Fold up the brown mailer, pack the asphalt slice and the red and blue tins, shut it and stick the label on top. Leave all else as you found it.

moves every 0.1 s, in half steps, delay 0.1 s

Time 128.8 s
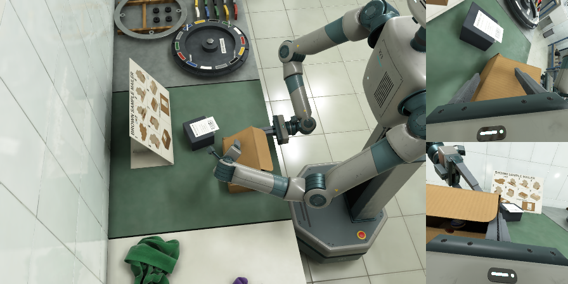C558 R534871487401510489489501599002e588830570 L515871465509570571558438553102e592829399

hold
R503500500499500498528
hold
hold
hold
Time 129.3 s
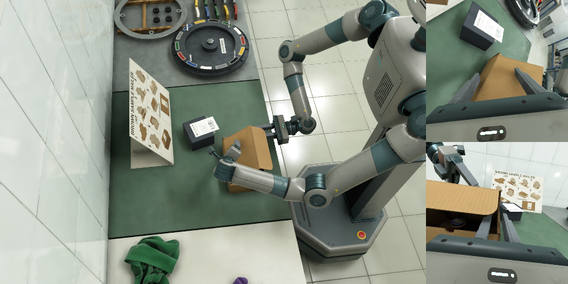C558 R534871487401511489489501599030e589830571 L515871465509570571558438553102e592829399

R524496502
R565496506501500502500e521514504
R603498509e542526508
R621498510503498500500e573542517
R611494503e591550521
R582486492e579544510
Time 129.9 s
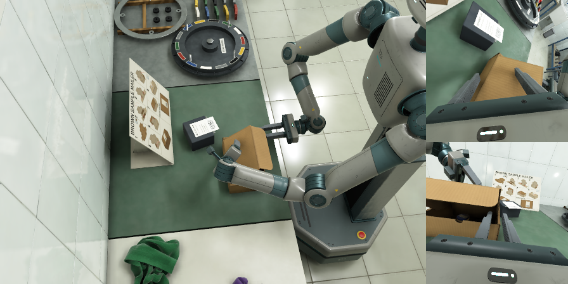C558 R550871488401511489489500599030e599836573 L515871465509570571558438553102e592829399

R553468467500500500500e549534485
R531448436502500499500e536536458
R518438415500500497500e524536436
R509438410500500497500e528538431
R495454418500500497500e520530434
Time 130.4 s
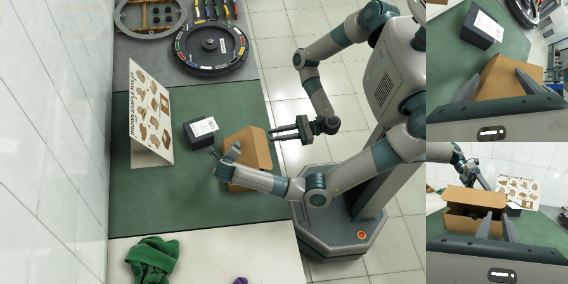C558 R559863478401513489489500599030e608844566 L515871465510570571558438553102e592829399

R476472430
R467490444
R469502466
R477512483
R482516493
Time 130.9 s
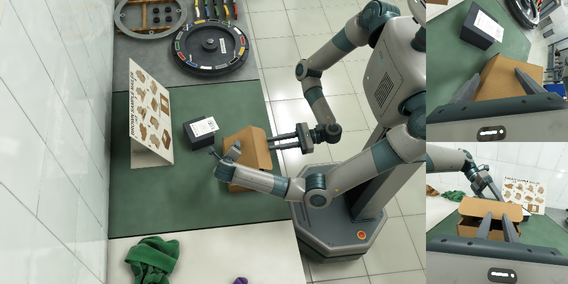C558 R554859466402514489489500599030e608846556 L515871465509570571558438553102e592829399

R482520496
R480520497
R476520495
R471520495
R466518496e480492493
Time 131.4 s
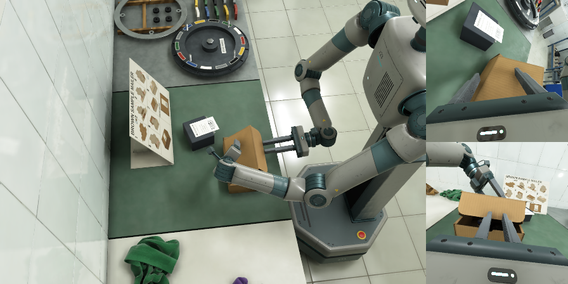C558 R550863465402514489489500599030e607846556 L515871465509570571558438553102e592829399

R461516495e477490493
R466512496e478490494
R478506497
hold
hold
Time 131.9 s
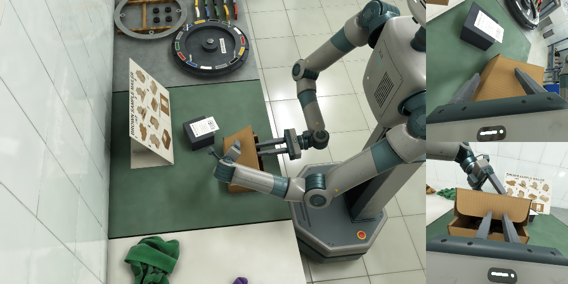C558 R543866464402514489489500599030e604845555 L515871465509570571558438553102e592829399

hold
R503508498500502500500 L507502500499500506500
R505516496500504500500 L512502499499500511500
R508526497 L514504499496500518500
R510526497 L513504500495500524500
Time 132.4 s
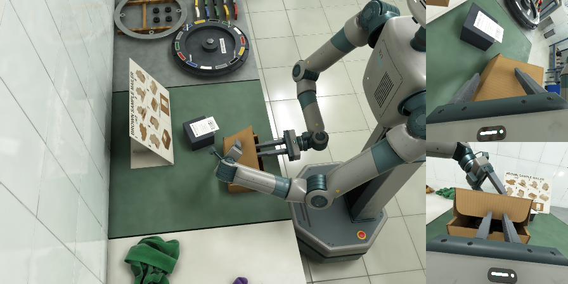C558 R544869464401514491491500600030e605846553 L516871465506570571560441554102e595831398

R510526500 L511506501495500526500
R510520500 L511508501498500530500
R511510501 L511510501496502531500
R518498507 L511512501495502536500
R541488527500500497500e512500526 L511512501494502542500
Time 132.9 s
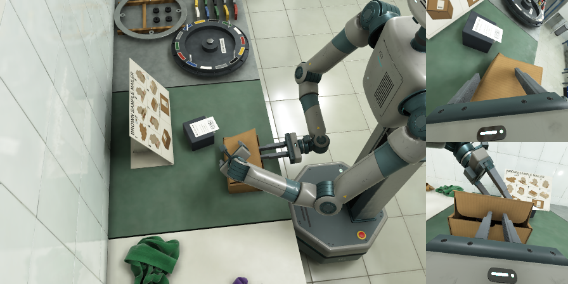C558 R546872464401514491491500600030e608847553 L518872465491572569571456555102e604837395

R563482553505500496500e519496551 L511514501494500548500
R564482577519494498500e514486577 L510516500492500549500
R549484593536488505500e501472597 L508514504492500549500
R520488608564480514500e480452616 L507512502492500546500
R497492618583472522500e465430628 L504512502494500542500
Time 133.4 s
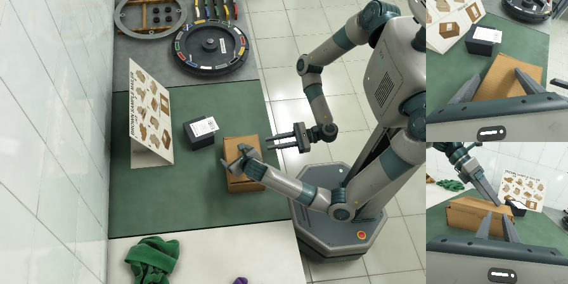C558 R556869479402515488485482597030e609843569 L519875465468568566581483556102e619845392

R483496626595468525500e458412636 L502508499496500531500
R480498629601466526500e462400638 L502498499497498515500
R481498630602466528500e470392632 L502464496497494500500
R480498629602466528500e478386625 L501428492495486486500
R481500626601466526500e486382617 L497414480489466473500e458486524
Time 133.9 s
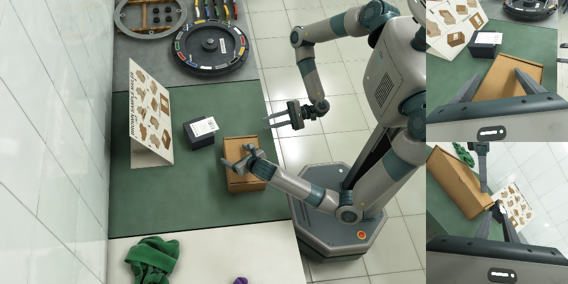C558 R553869505404511473475421555030e602823597 L519871465460566564581492559102e623847391

R477502618597468524500e492384604 L496426465482446463500e449486542
R467504598584472521500e491400577 L495446454474430457500e442484559
R452506569566478517500 L493458445470420455500e430476569
R432508530544486512500 L495462441468416452500e418466578
R418512498525492506500 L498466441469416453500
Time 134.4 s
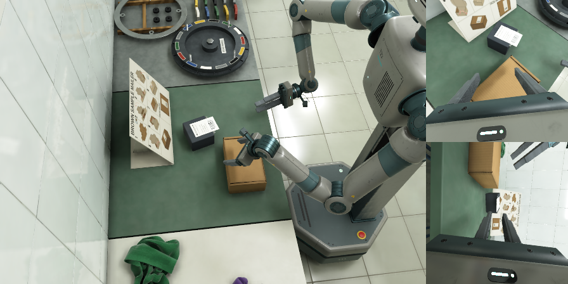C558 R544870524409516463483401499030e600803612 L518859456460586532542486590102e612843402

R420510478512496503500 L503470448473426458500
R431508472 L506474458476440465500
R441506472 L506476468480450470500e423442501
R438506472 L508478474482460476500e416426446
R425510464e456506458 L506484478488472484500e433438433
